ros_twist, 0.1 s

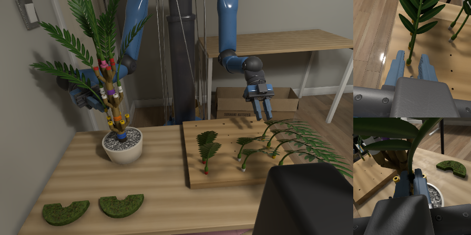R 604 -367 909, 69 69 -21, 70 -71 -7, 10. L 642 204 820, 81 -6 -58, -7 -100 0, 26. Base. Camera 1266 -165 1264, -84 6 -55, 11 99 -6

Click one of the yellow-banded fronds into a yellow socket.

right_twist: {linear: {x: 0.003, y: 0.004, z: -0.016}, angular: {x: -0.04, y: 0.02, z: 0.00}}
right_gripper: {position: 0.000}
left_twist: {linear: {x: 0.032, y: -0.001, z: -0.022}, angular: {x: 0.00, y: 0.00, z: 0.00}}
left_gripper: {position: 0.026}
cmd_vel: {linear: {x: 0.000, y: 0.000}, angular: {z: 0.00}}
